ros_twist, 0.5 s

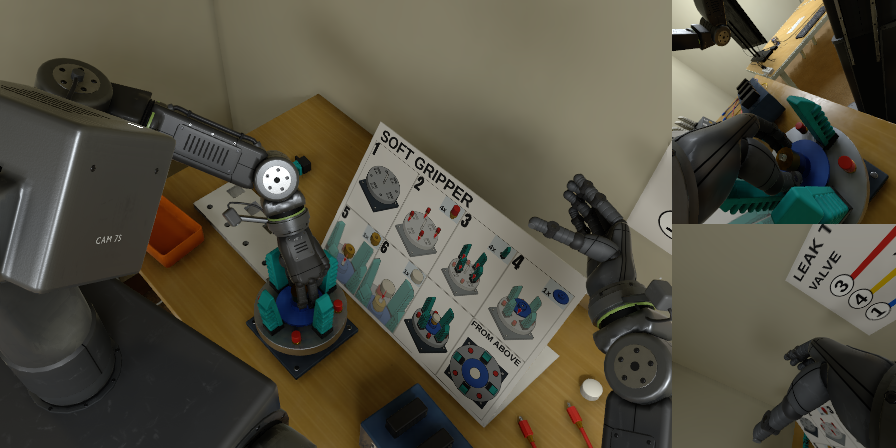R 515 -230 443, 17 97 17, 98 -15 -15, 81, tips 13 -10 103, 18 89 104, 3 90 105, -11 90 102, -24 88 86. L 419 78 115, 0 2 -100, 46 89 2, 30, tips 13 -18 104, 20 -61 105, 5 -61 105, -8 -36 48, -18 -35 43. Base. Camera -19 -284 998, 52 35 -78, 56 -83 0

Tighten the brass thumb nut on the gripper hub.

right_twist: {linear: {x: 0.000, y: 0.000, z: 0.000}, angular: {x: 0.00, y: 0.00, z: 0.00}}
right_gripper: {position: 0.081}
right_thumb: {thumb_x: 0.000, thumb_y: 0.000, thumb_z: 0.000}
right_index: {index_x: 0.000, index_y: 0.000, index_z: 0.000}
right_middle: {middle_x: 0.000, middle_y: 0.000, middle_z: 0.000}
right_ring: {ring_x: 0.000, ring_y: 0.000, ring_z: 0.000}
right_little: {little_x: 0.000, little_y: 0.000, little_z: 0.000}
left_twist: {linear: {x: -0.003, y: -0.001, z: 0.000}, angular: {x: 0.01, y: 0.00, z: 1.15}}
left_gripper: {position: 0.032}
left_thumb: {thumb_x: 0.000, thumb_y: 0.000, thumb_z: 0.000}
left_index: {index_x: 0.000, index_y: -0.002, index_z: 0.000}
left_middle: {middle_x: 0.000, middle_y: -0.002, middle_z: 0.000}
left_ring: {ring_x: 0.000, ring_y: 0.002, ring_z: 0.011}
left_little: {little_x: 0.000, little_y: 0.002, little_z: 0.008}
cmd_vel: {linear: {x: 0.000, y: 0.000}, angular: {z: 0.000}}
